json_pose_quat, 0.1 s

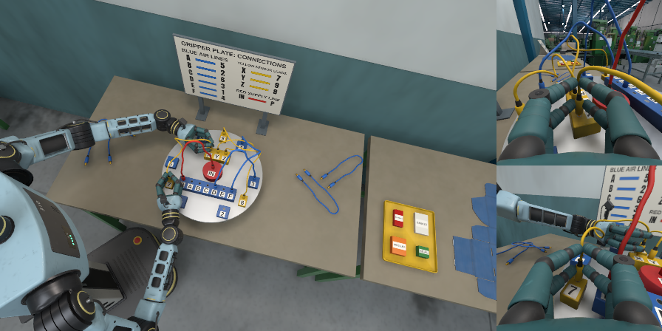R 443 45 938, 45 89 1, 88 -45 11, 0, tips 18 -2 130, 19 12 130, -19 11 130, -19 -11 130. L 642 68 947, 42 -91 -2, -91 -42 0, 0, tips 18 6 132, 19 -9 132, -19 -12 131, -19 12 130. Base. Camera 390 -414 1939, 30 29 -91, 80 -60 7
{"right": {"position": [0.443, 0.045, 0.938], "rotation": [0.337, -0.579, -0.401, -0.625], "gripper": 0.000, "thumb": [0.018, -0.002, 0.130], "index": [0.019, 0.012, 0.130], "middle": [-0.019, 0.011, 0.130], "ring": [-0.019, -0.011, 0.130]}, "left": {"position": [0.642, 0.068, 0.947], "rotation": [0.377, 0.601, -0.385, 0.590], "gripper": 0.000, "thumb": [0.018, 0.006, 0.132], "index": [0.019, -0.009, 0.132], "middle": [-0.019, -0.012, 0.131], "ring": [-0.019, 0.012, 0.130]}, "base": [0.000, 0.000, 0.000]}

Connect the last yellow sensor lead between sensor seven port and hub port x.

{"right": {"position": [0.443, 0.045, 0.929], "rotation": [0.337, -0.580, -0.400, -0.624], "thumb": [0.018, 0.018, 0.117], "index": [0.019, -0.019, 0.111], "middle": [-0.019, -0.019, 0.111], "ring": [-0.019, 0.018, 0.111]}, "left": {"position": [0.642, 0.070, 0.940], "thumb": [0.018, -0.019, 0.116], "index": [0.019, 0.027, 0.107], "middle": [-0.019, 0.021, 0.110], "ring": [-0.019, -0.019, 0.111]}}
